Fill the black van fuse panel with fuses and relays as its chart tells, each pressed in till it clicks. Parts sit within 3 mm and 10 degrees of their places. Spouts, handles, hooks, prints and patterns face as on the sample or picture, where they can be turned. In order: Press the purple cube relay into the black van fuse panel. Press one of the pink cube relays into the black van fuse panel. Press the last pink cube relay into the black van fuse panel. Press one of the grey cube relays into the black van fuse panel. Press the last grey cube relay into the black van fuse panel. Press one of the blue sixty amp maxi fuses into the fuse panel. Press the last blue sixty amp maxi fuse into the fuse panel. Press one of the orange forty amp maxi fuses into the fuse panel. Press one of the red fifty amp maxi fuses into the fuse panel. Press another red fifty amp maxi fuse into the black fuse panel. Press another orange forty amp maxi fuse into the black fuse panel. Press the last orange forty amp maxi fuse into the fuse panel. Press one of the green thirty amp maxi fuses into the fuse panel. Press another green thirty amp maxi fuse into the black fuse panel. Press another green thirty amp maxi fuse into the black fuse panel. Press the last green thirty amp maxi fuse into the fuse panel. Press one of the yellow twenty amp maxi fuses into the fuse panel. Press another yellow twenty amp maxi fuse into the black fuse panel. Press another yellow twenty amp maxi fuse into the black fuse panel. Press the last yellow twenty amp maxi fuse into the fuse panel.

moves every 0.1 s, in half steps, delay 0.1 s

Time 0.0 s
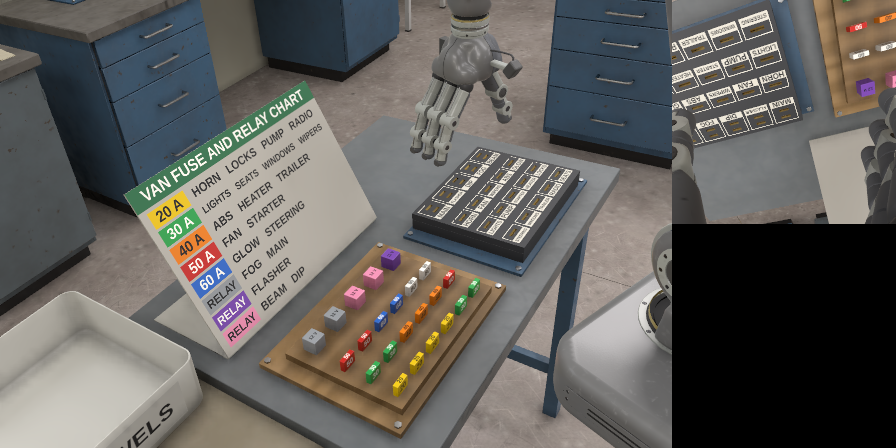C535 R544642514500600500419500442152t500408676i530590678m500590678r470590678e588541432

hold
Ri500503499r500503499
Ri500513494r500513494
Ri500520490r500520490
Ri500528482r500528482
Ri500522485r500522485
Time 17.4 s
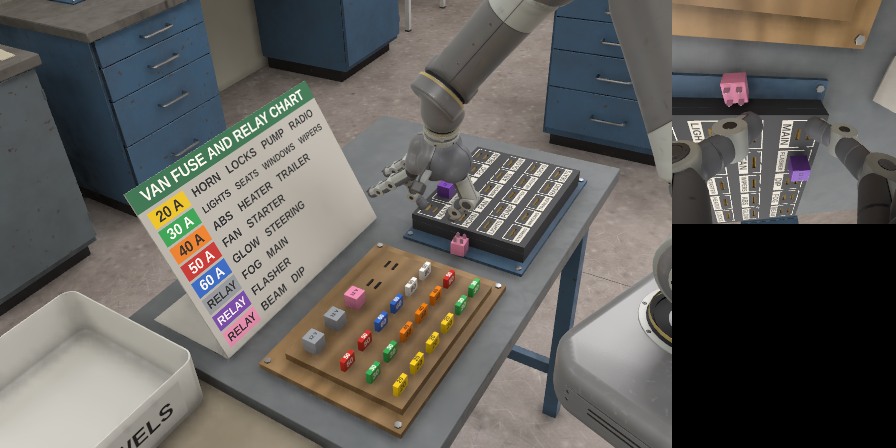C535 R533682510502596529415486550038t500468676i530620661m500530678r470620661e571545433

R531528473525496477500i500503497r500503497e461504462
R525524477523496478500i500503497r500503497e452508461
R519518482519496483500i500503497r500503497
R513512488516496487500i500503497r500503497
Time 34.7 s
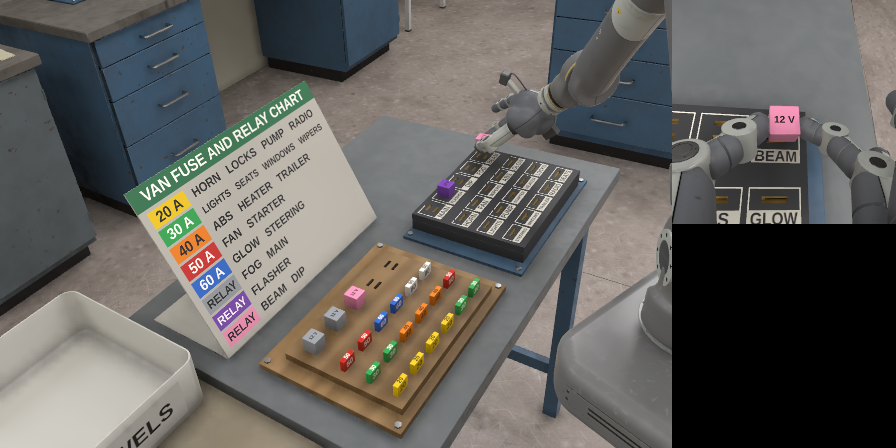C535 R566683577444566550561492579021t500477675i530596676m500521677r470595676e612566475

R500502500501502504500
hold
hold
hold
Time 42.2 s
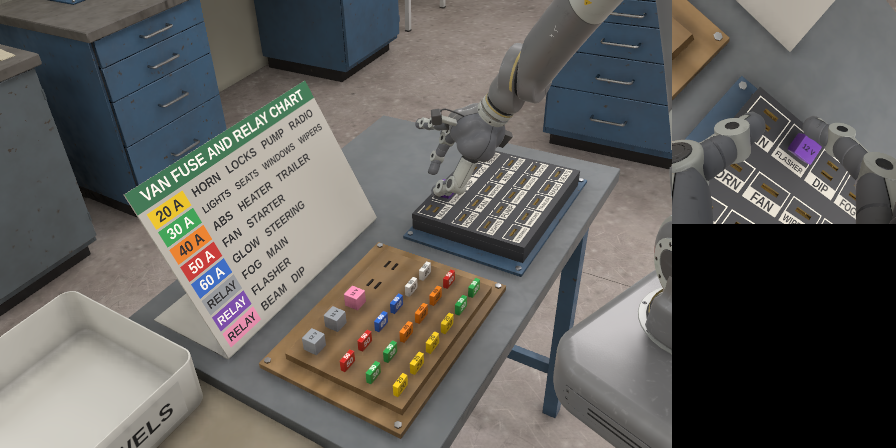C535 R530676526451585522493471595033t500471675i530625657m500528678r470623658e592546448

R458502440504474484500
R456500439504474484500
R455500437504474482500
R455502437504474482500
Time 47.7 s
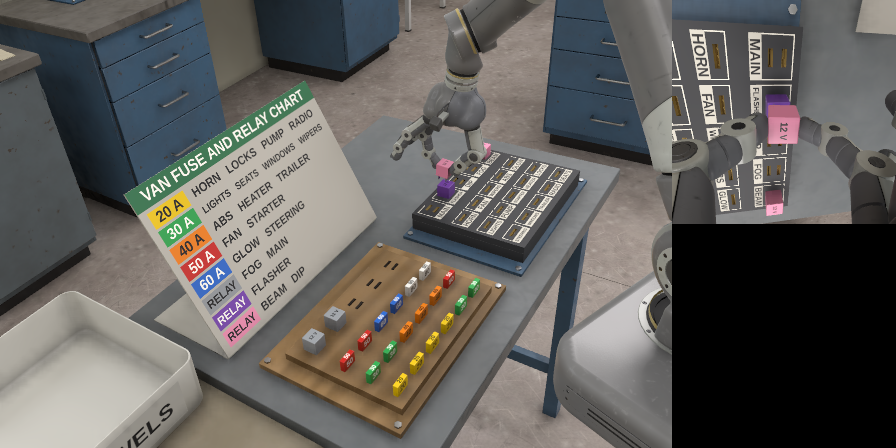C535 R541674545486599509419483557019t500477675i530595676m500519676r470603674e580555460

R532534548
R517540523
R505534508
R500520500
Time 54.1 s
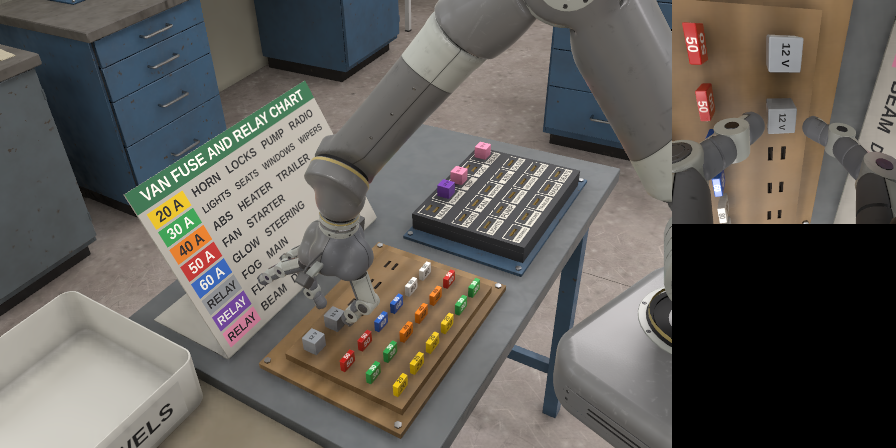C535 R481690457487599509419484557034t500470676i530624657m500527678r470624657e553551424

hold
R502500501
hold
hold
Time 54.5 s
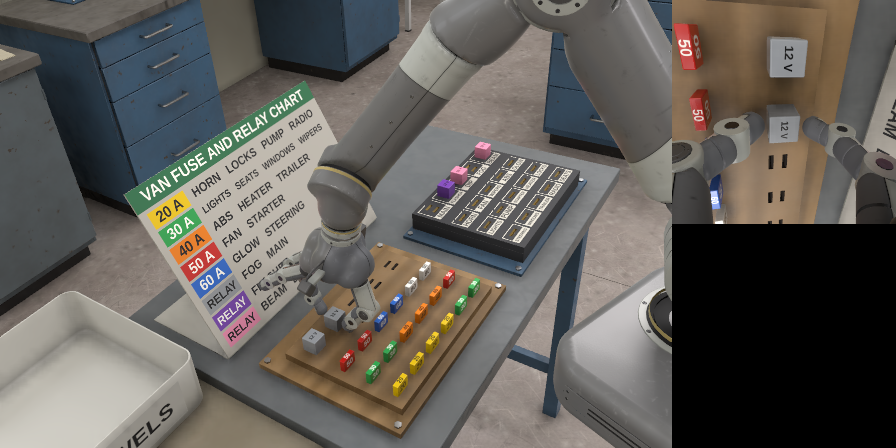C535 R481692457486599510419483557034t500470676i530624657m500527678r470624657e553551424

Rt500508500m500492500
Rt500503499m500495498
Rt500515496i500497503m500477492r500495504
Rt500501500i500501500m500498500r500500499
Rt500515495i500497503m500480493r500497503
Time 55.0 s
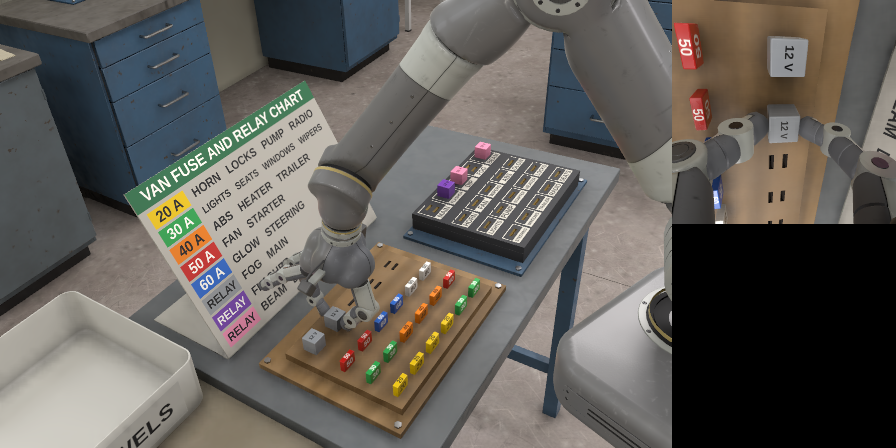C535 R481692457486599510419483557022t500475675i530623658m500520676r470622659e553551424

Rt500528488i500492506m500462481r500494505
Rt500536482i500493506m500451469
Ri500492506r500492506
R500492500i500492506m500451469r500492506
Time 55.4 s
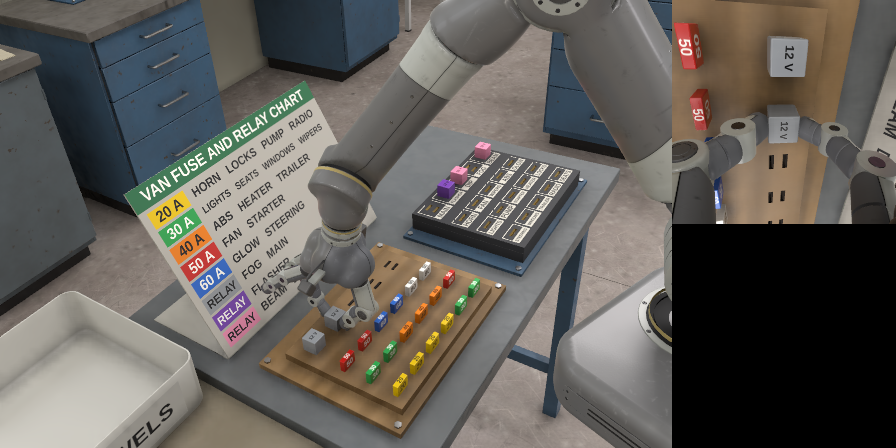C535 R481692457486599510419483557020t500477675i530618663m500520677r470617663e553551424

R500478500i500492506r500492505
R501454504i500492505r500492505
R505428510i500492505r500492505
R519424528i500492505r500492505
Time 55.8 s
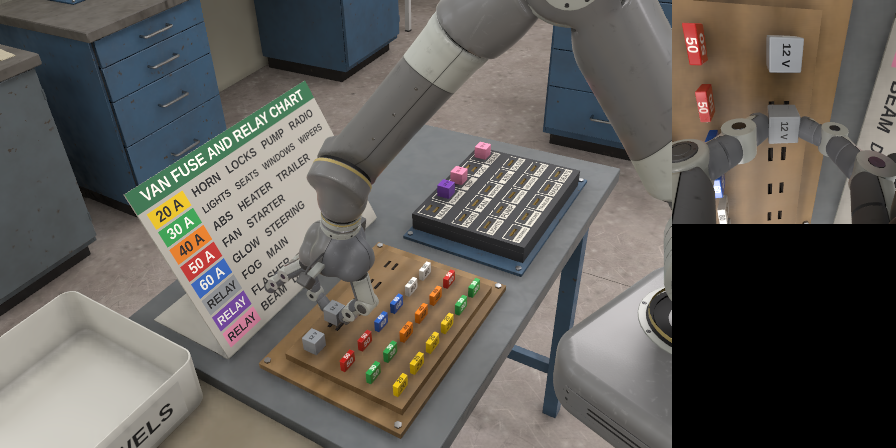C535 R482685457486599510419483556020t500477675i530608670m500520677r470608669e559547423

R538442559i500492505r500492505
R553468581
R559490590
R559498590
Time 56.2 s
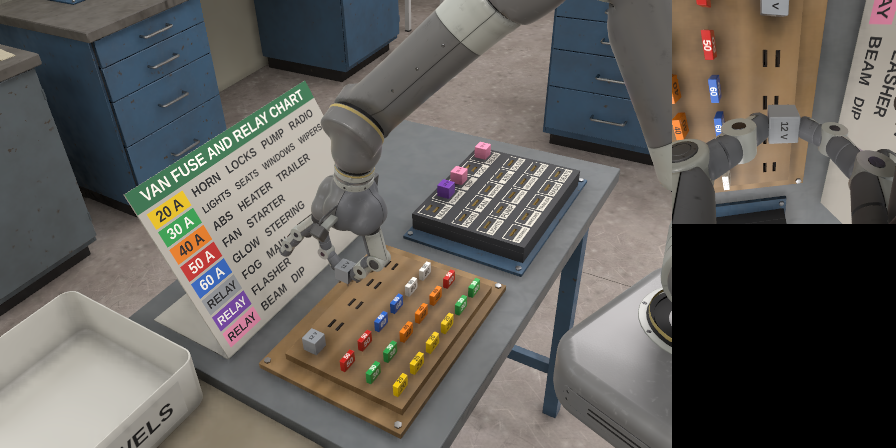C535 R491674471486598510419483557020t500477675i530600675m500520677r470600675e568544426

R559500590
R560500592
R560500592
R560500592
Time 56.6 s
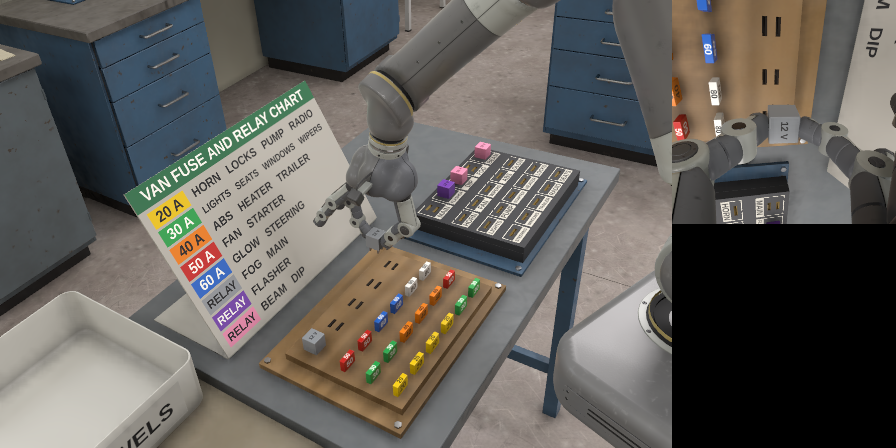C535 R504674491486599510419483557020t500477675i530599675m500520677r470599675e572544433

R561500590
R561500590
R561500590
R559502590
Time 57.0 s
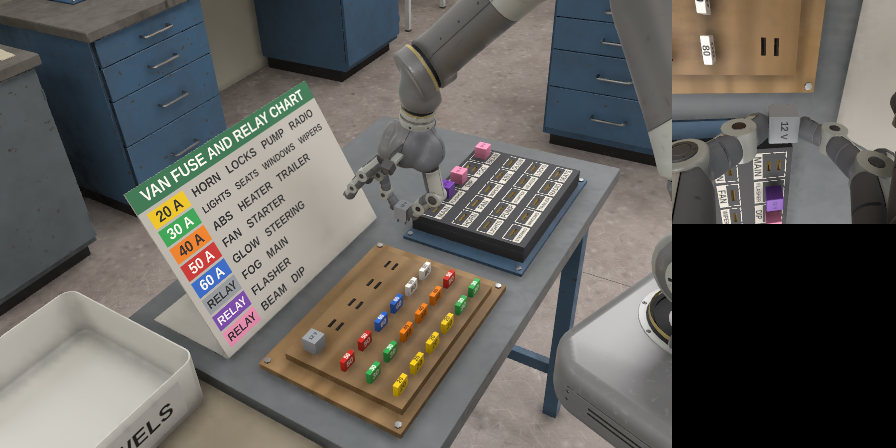C535 R518674511486599510419483556020t500477675i530599675m500520677r470599675e574547442

R558504587
R547516570
R530534545
R513542522
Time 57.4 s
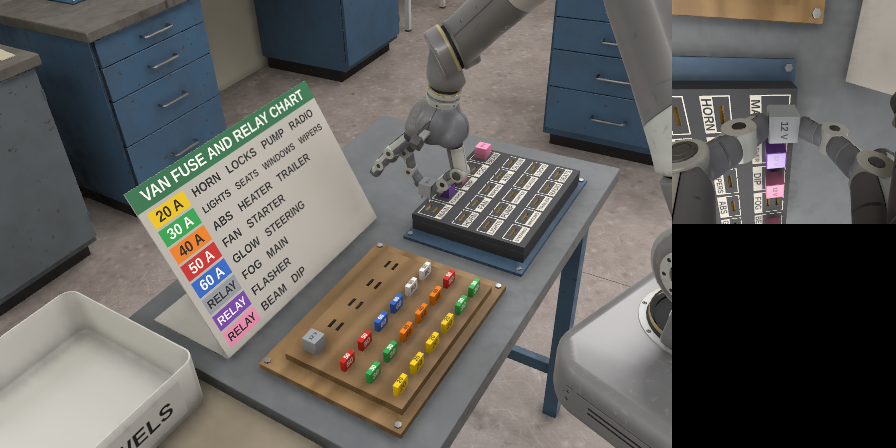C535 R530677528486599509419483557020t500477675i530599675m500520677r470599675e576551451

R504534506
R502518501
R501506498
hold
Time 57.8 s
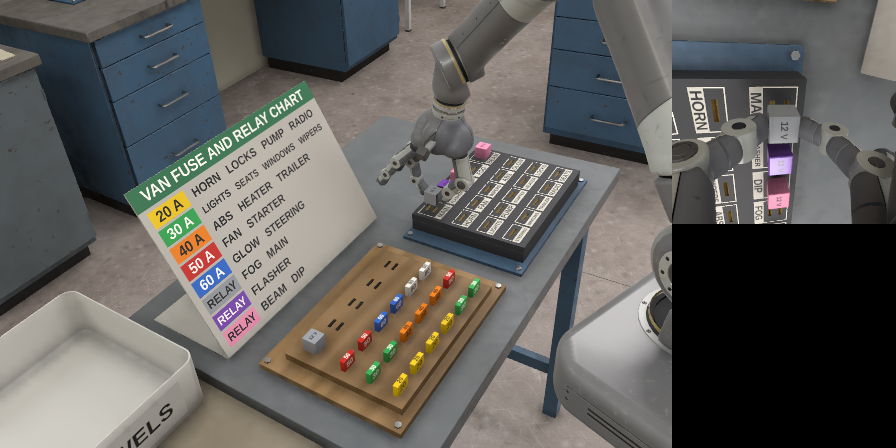C535 R531683530486599510419483557020t500477675i530599675m500520677r470599675e575553454

hold
R500500500
R500504500
R499508502
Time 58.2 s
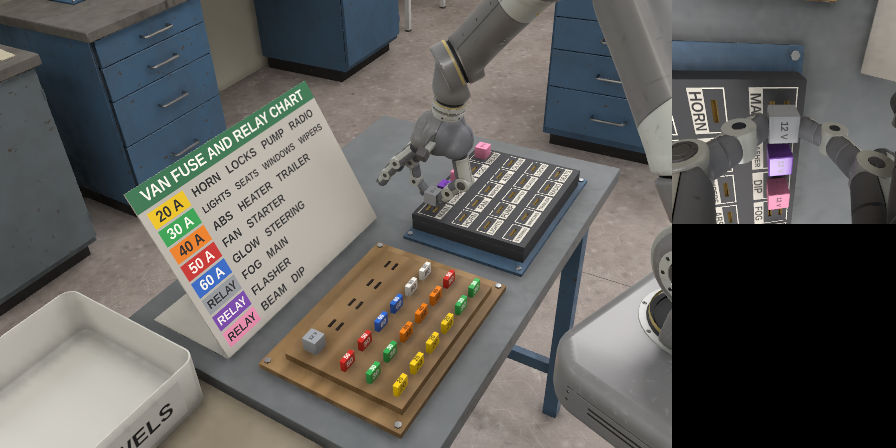C535 R531683530486599510419483557020t500477675i530599675m500520677r470599675e575553454

R499512502
R500516500
R501522498
R500528500
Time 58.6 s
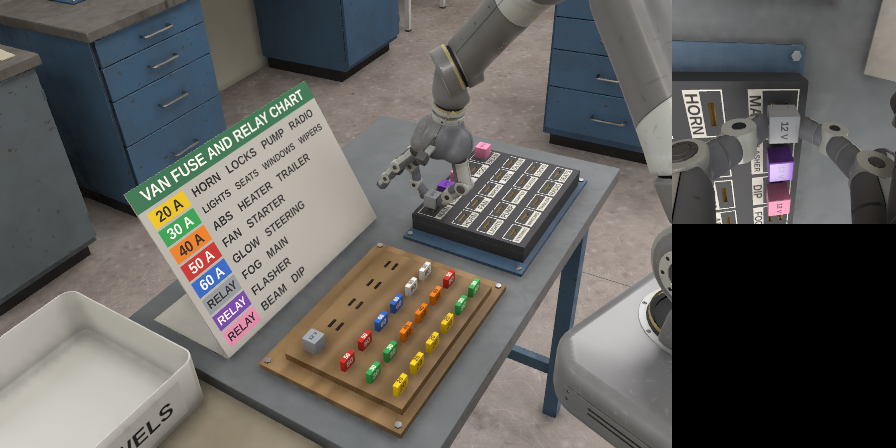C535 R531685530486599510419483557019t500477674i530599675m500520677r470599675e574554456

R500534500
R501540498
R498542499
hold
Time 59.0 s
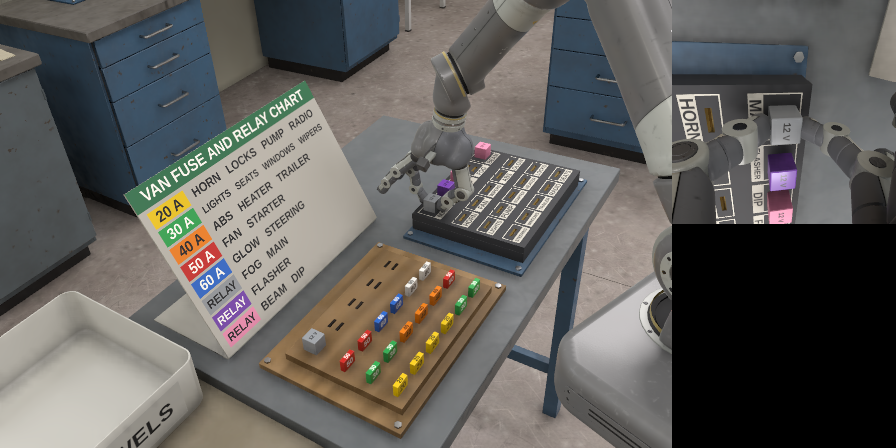C535 R531688530486598511419482557019t500479673i530599675m500522676r470599675e573555457

R498526499
R498512499
R498502499
R498498499
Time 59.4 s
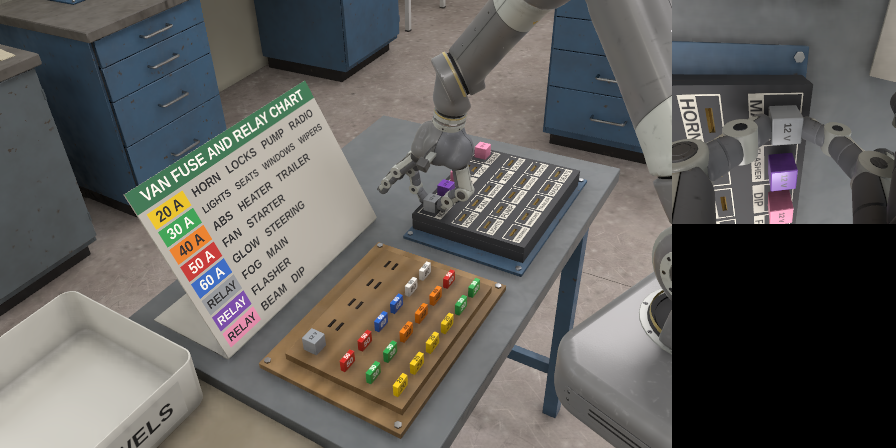C535 R531688530486598510419483557019t500479673i530599675m500521677r470599675e574555456

R500496500
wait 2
Rt500517493m500472488
Rt500501500m500499500
Rt500499500m500501500
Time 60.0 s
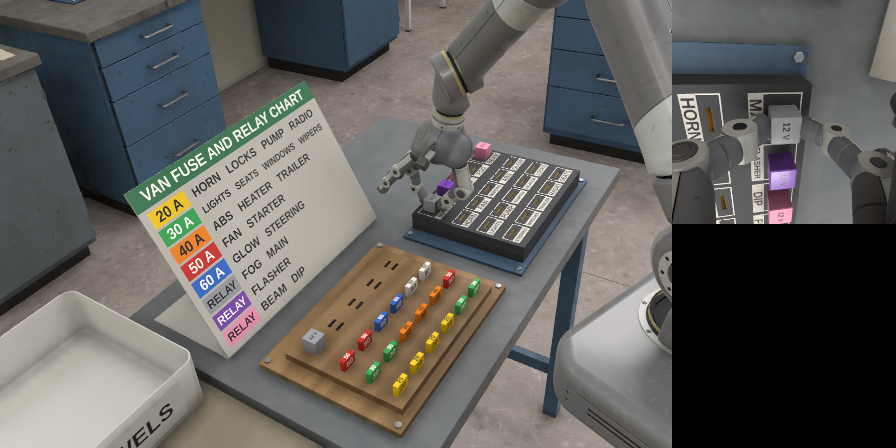C535 R531688530486599510419483557020t500478674i530599675m500521677r470599675e574555456

Rt500498500m500502500
Rt500498499m500501499
hold
hold
hold
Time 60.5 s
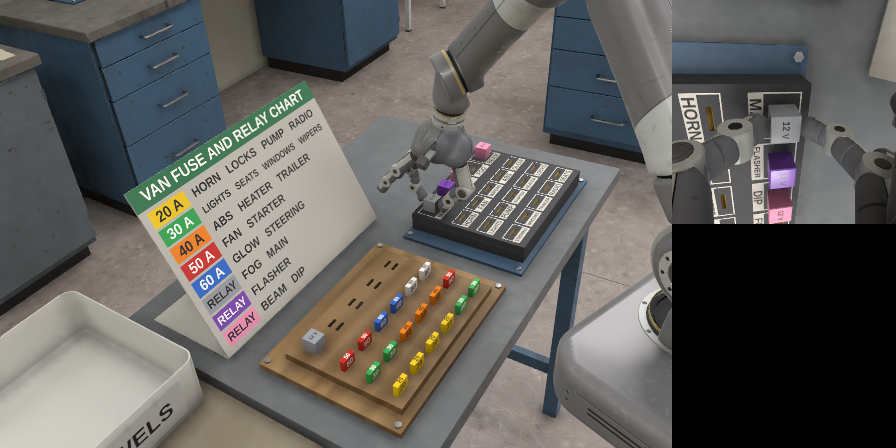C535 R531687530486599510419483557027t500475674i530599675m500524677r470599675e574555456

R500492500
R500476500t500501500
R492460486
R478450466i500502499m500501500r500502499
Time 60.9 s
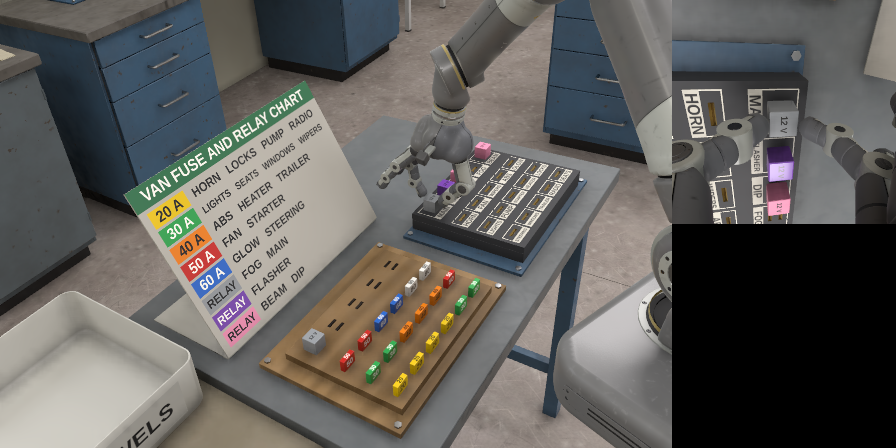C535 R530682529486598510419483557026t500475674i530599675m500524677r470599675e575552453

R463456444t500498501i500513492m500502501r500513492
R449480424t500496502i500515491m500503501r500516490
R440496412i500514491r500515490
R440502408t500496502i500512491r500514490
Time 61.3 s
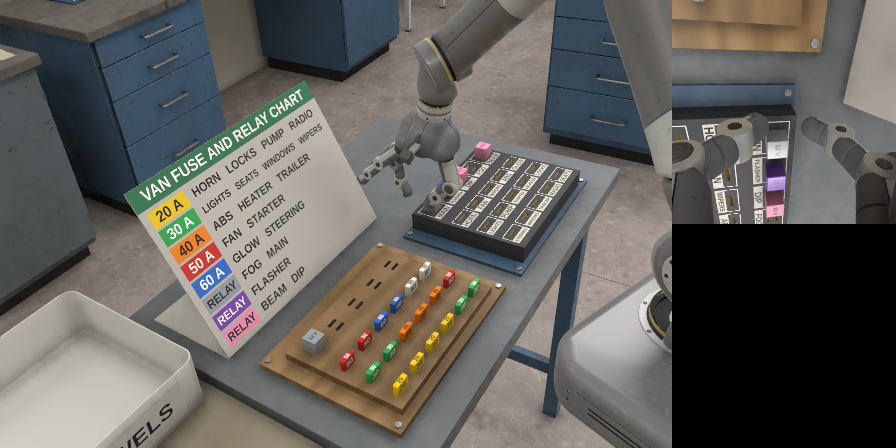C535 R519677514486598510419483557031t500473675i530613667m500527677r470613666e573547443

R440502408i500510491r500511491
R439500410i500509492
R440502408t500499500i500509492r500504496
R440502408i500507494
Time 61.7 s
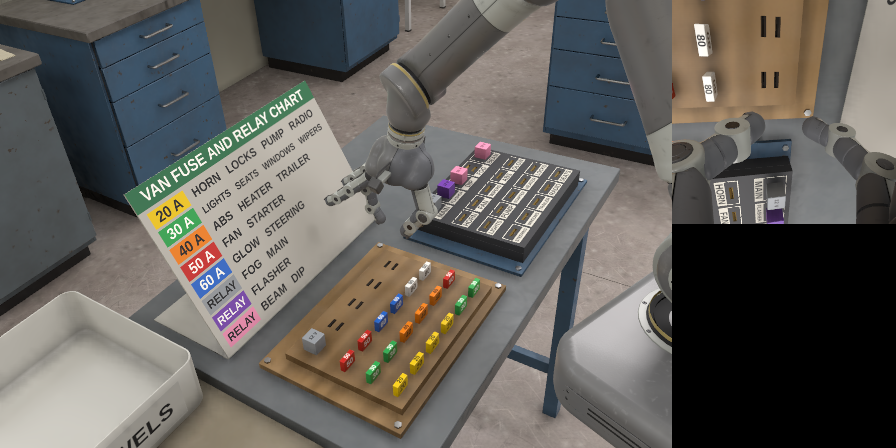C535 R506677493486599510419483557033t500470676i530619662m500527678r470623658e570545434

R440500408i500503497
R439500410i500504496r500501499
R440502408
R440502408
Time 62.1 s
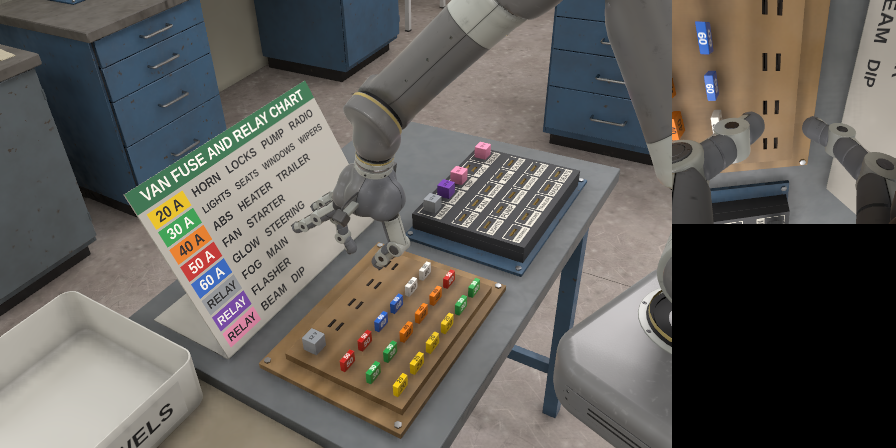C535 R492677473486599510419483557034t500470676i530621661m500527678r470624657e566545426

R440502408
R439502410e469508468
R442512415e462512469
R447528419
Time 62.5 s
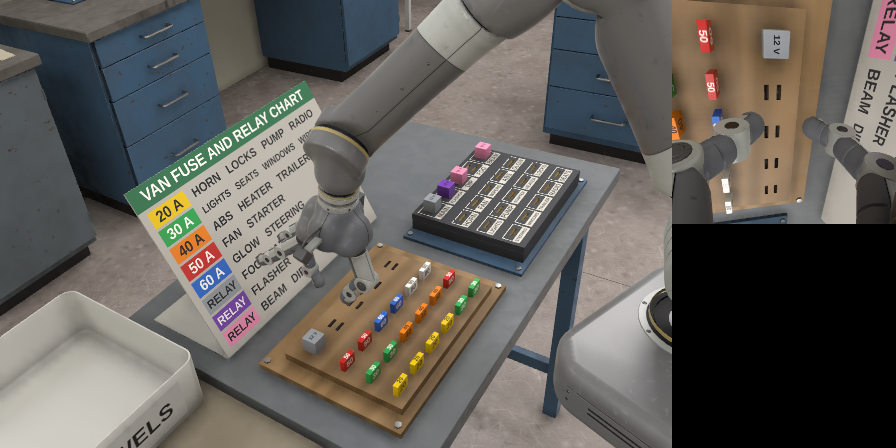C535 R479678453486599510419483557034t500470676i530621660m500527678r470624657e559547419

R460542441
R479554469
R495552492
R501536498
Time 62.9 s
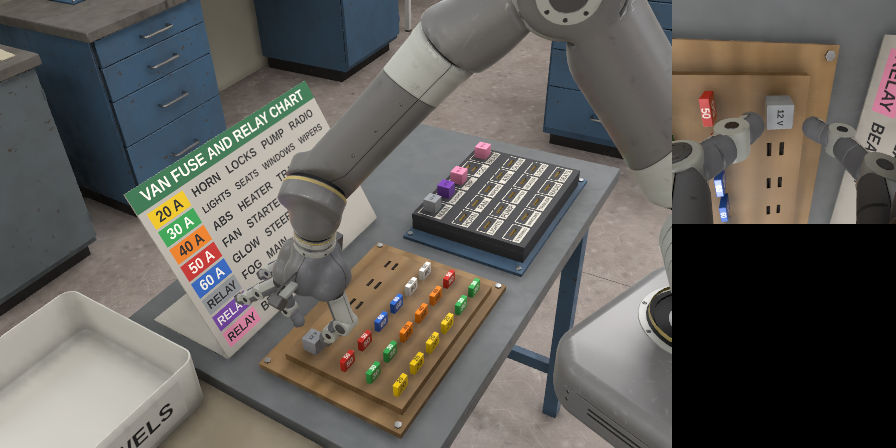C535 R473689445487599510419483557034t500470676i530621660m500527678r470624657e549551418

R502518501
R502508501
hold
hold
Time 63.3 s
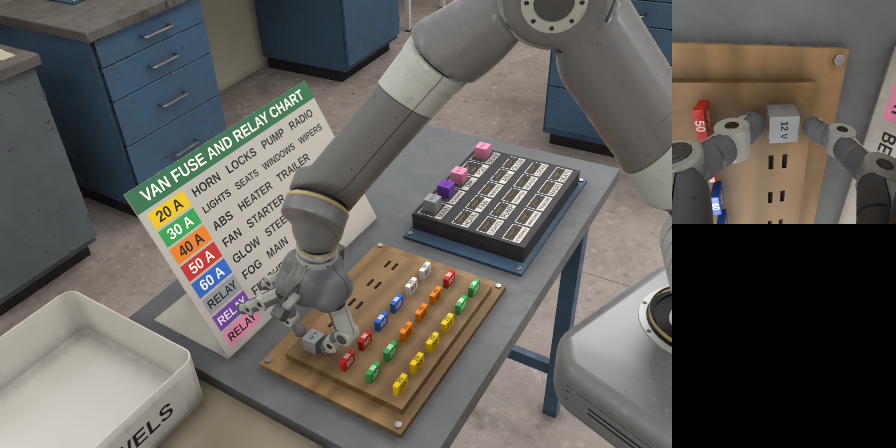C535 R473692444486599510419483557034t500470676i530621660m500527678r470624657e548552418

hold
Rt500508500i500504497m500493501
Rt500503499m500496499r500500501
Rt500515495i500500499m500478492r500496504
Rt500505500i500502498m500495500r500500501
Rt500509498i500499501m500488497r500498502
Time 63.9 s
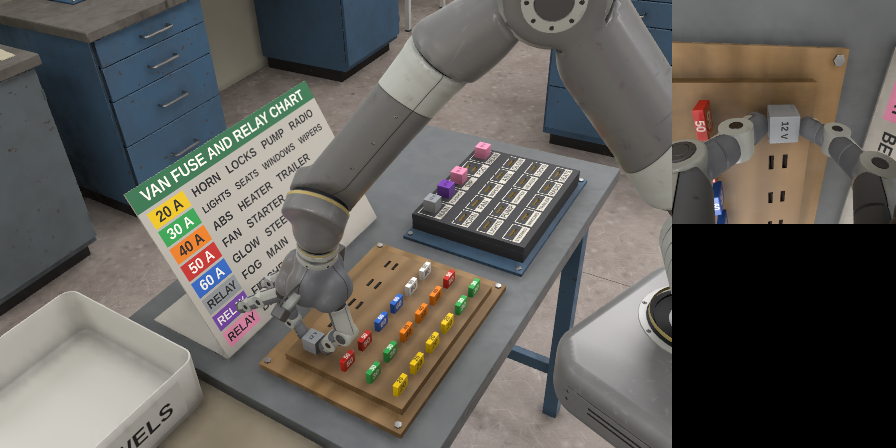C535 R473692444486599510419483557022t500475675i530622659m500521676r470623658e548552418

Rt500522491i500495504m500469486r500496503
Rt500534483i500493506m500451470r500493506
Rt500534482i500492506m500451469r500491507
R500492500t500535482i500492506m500450468r500493505
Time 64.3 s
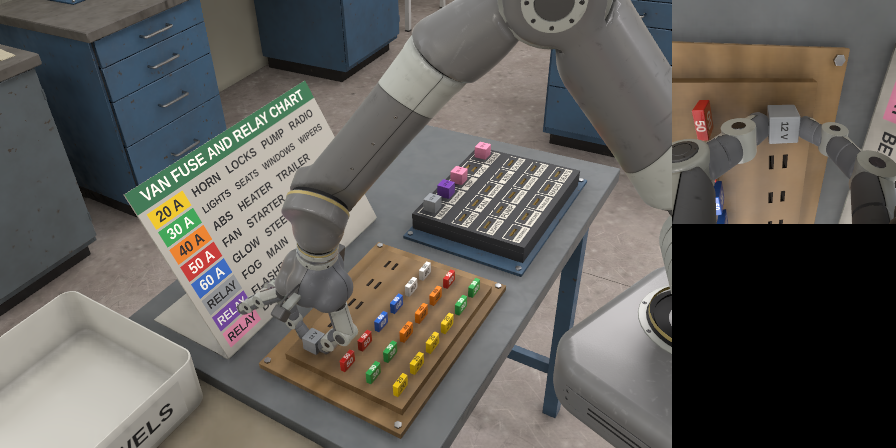C535 R473692444486599510419483557020t500477675i530619662m500520677r470616664e548552418

R500476500i500492506r500494504
R503454503i500492505
R505430510i500492505r500501499
R519426528i500492505r500503498
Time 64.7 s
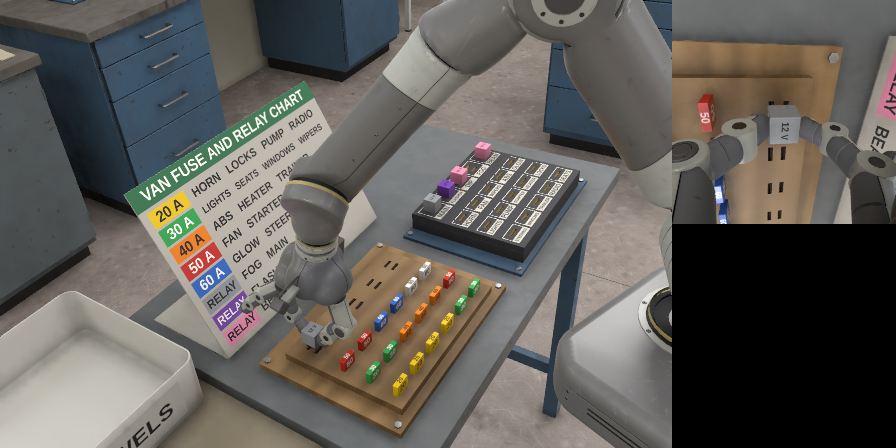C535 R473685445486599510419483557020t500477675i530609669m500520677r470605672e554549417

R539444557i500492505
R552468581i500492505
R557488589
R559498590
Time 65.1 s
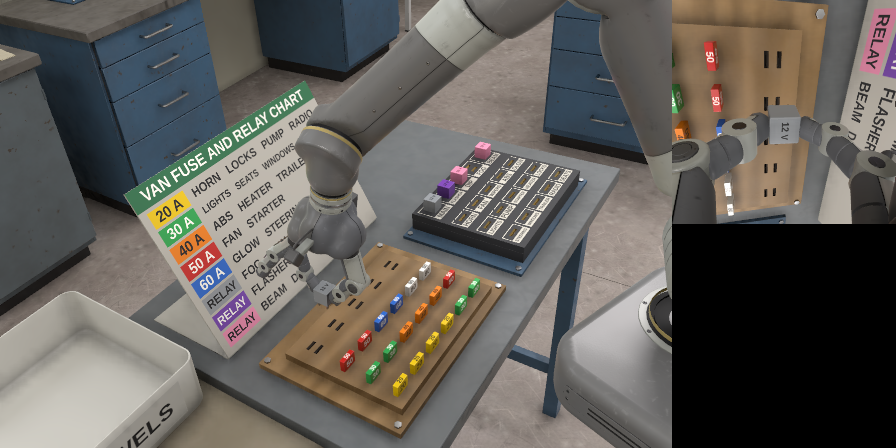C535 R482674458486598510419483557020t500477675i530600674m500520677r470605672e564544421

R561500590
R561500590
R561500590
R559500590
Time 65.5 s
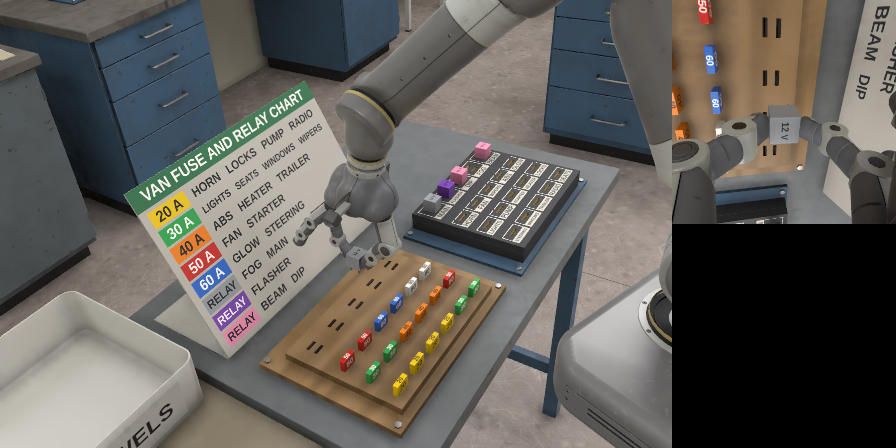C535 R496674478486599510419483556020t500477675i530598676m500520677r470605672e569544428

R559500590
R559500590
R560500588
R561500588
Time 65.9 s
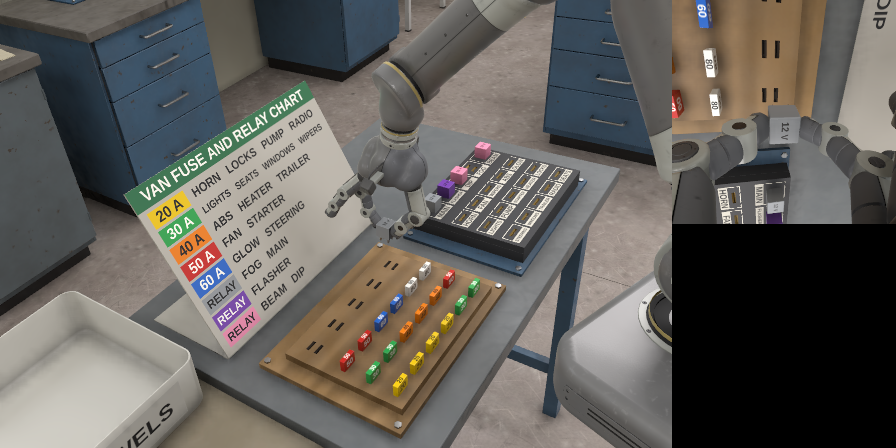C535 R509674498486599510419483556020t500477675i530598676m500520677r470605672e572545435

R561500590
R561500590
R559500590
R559498590
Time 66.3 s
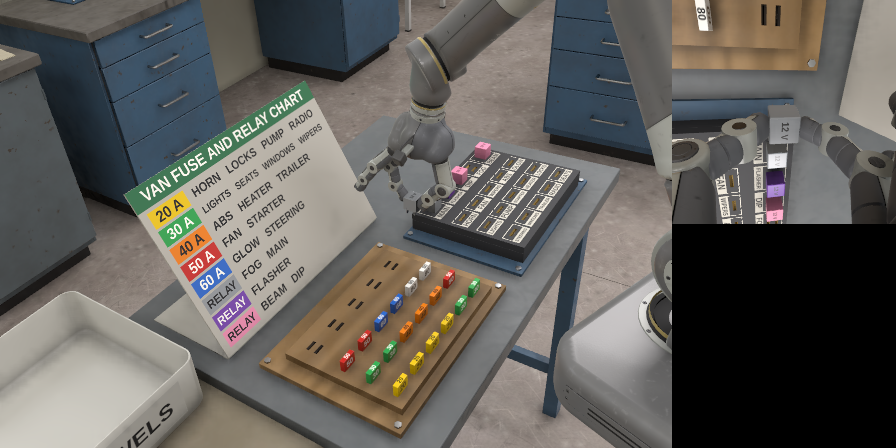C535 R523674518486599509419483557020t500477675i530598676m500520677r470605672e575548445

R561500590
R561500590
R559500590
R560500588
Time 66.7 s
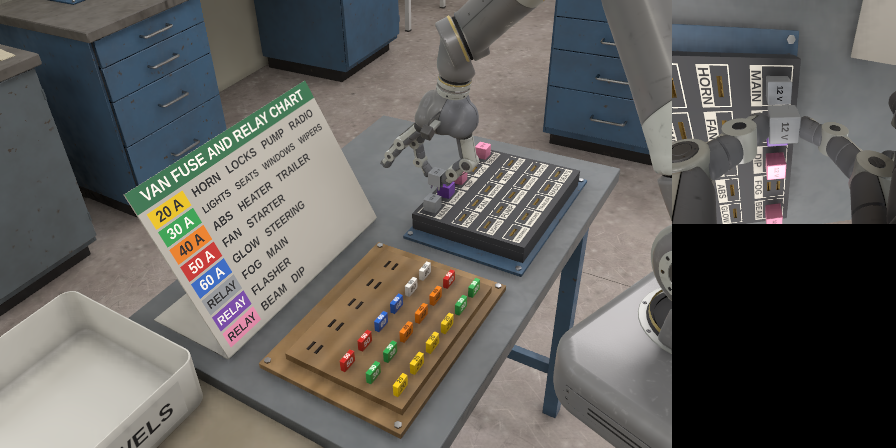C535 R537674538486599509419483557020t500477675i530598676m500520677r470605672e578553456

R561500588
R560502588e509534550
R555504584
R542516566
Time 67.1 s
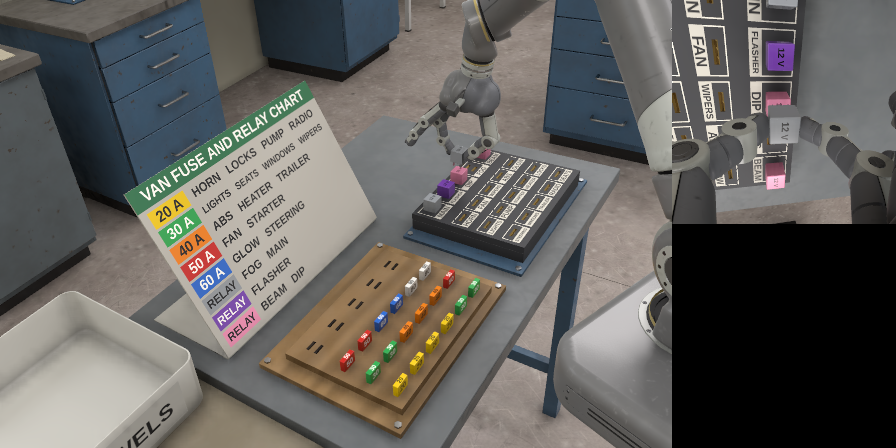C535 R550674557486599509419483557020t500477675i530598676m500520677r470605672e581561468

R531534543
R516540521
R504532508
R500520500
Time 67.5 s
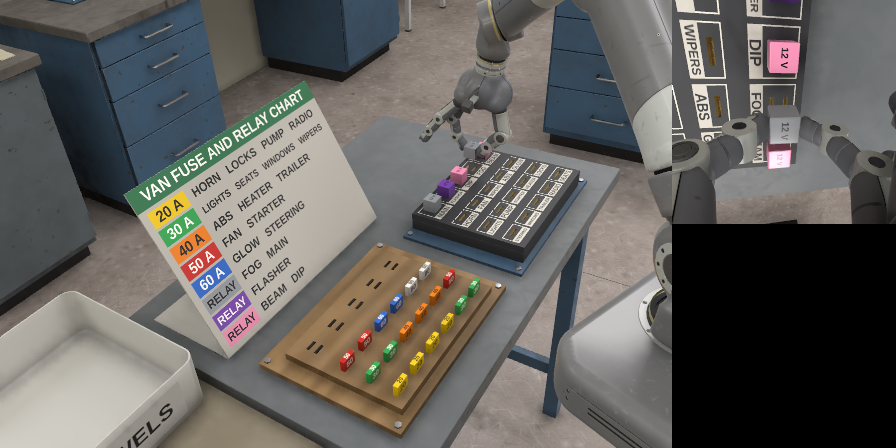C535 R556681566486599509419483557020t500477675i530598676m500520677r470606672e582567474

hold
hold
hold
hold
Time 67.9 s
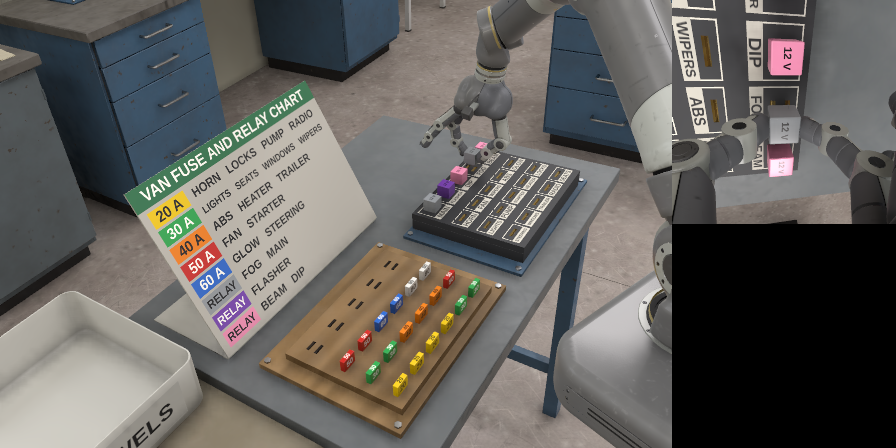C535 R556683566486599510419483557020t500477675i530598676m500520677r470606672e582567474

R499506502
R497510501
R498516499
R501518498
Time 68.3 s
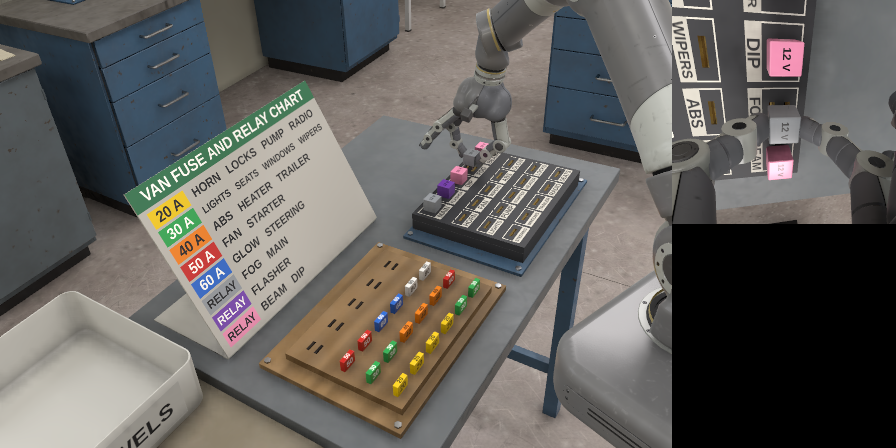C535 R556685566486599510419483557020t500477675i530598676m500520677r470606672e581568475

R500524500
R500532500
R500538500
R499544497
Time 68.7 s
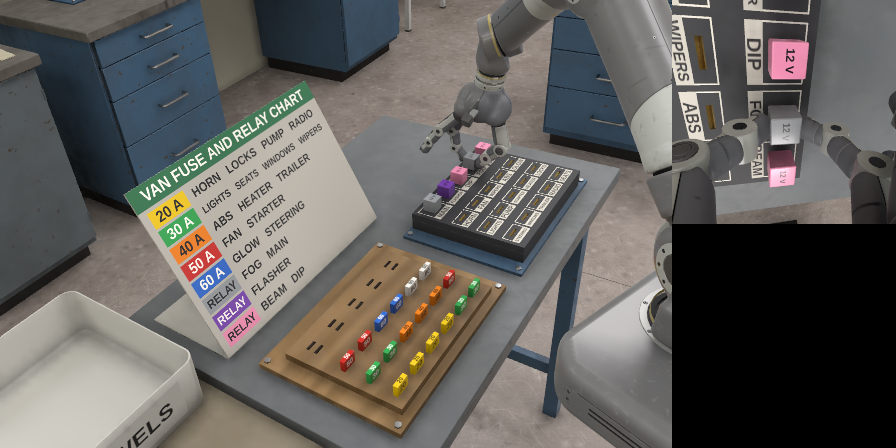C535 R556688566486598511419482557019t500478674i530598676m500521677r470606672e581569476

R498538499
R498534499
R498520499
R498506499
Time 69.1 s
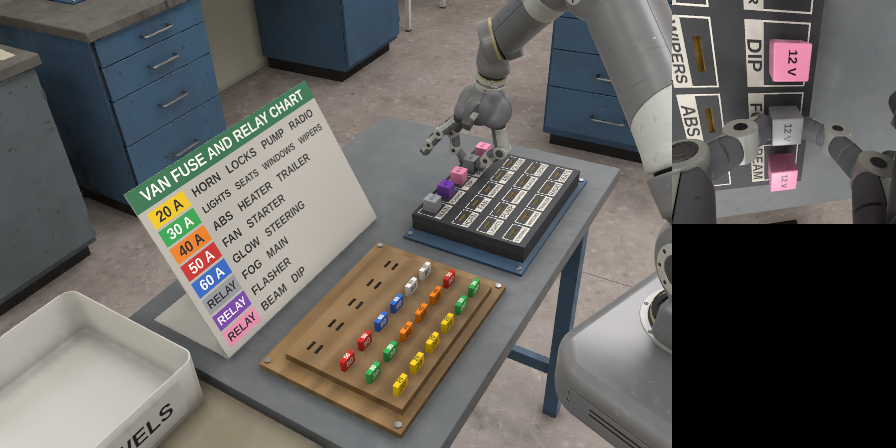C535 R556688566486598511419482557019t500479673i530598676m500522677r470606672e581569476

R498500499
R498496499
hold
hold
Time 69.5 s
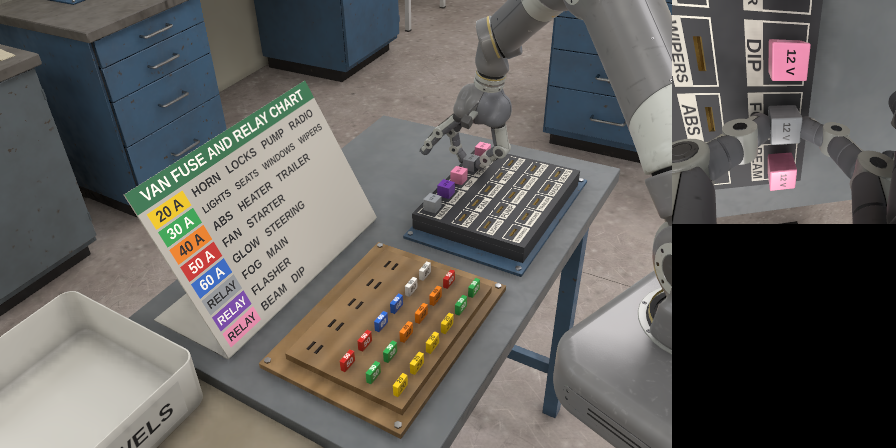C535 R556688566486599510419483557020t500478674i530598676m500521677r470606672e581569476

Rt500518493m500472488r500501499
Rt500501500m500499500r500501500
Rt500499500m500501500
Rt500498500m500502500r500502499
Rt500498499m500502499
Rr500499501
